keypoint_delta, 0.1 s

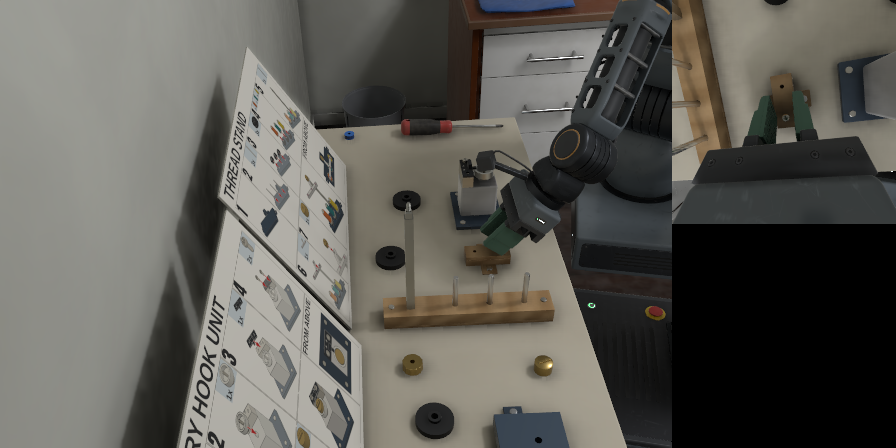R 191 763 871, -62 79 -1, 1 2 100, 23. Base. Camera 807, -5 63 77, 100 8 0

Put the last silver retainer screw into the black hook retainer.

R501501500500501523500500477 B500500500
